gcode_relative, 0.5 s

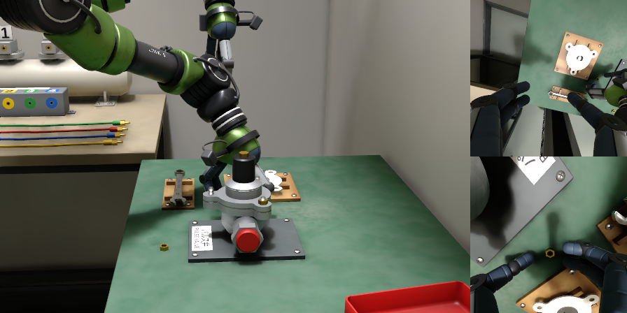R 434 26 9, 0 0 -100, -79 61 0, 39, tips 0 -29 132, 12 27 133, -12 27 133. L 417 224 201, 0 0 -100, 17 -98 0, 58, tips 0 38 145, 12 -37 146, -12 -37 146. Base. Camera 366 -1021 457, 6 95 -32, 100 -6 0

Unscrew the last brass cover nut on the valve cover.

T1 G91 G1 X-0.2 Y0.0 Z81.8 A0.0 B0.0 C0.0 S124.5
T1 M100 (thumb) 0.0 -33.2 7.5
T1 M100 (index) 0.0 31.6 8.0
T1 M100 (middle) 0.0 31.7 7.8
T2 G91 G1 X0.0 Y0.0 Z0.0 A0.0 B0.0 C0.0 S57.8
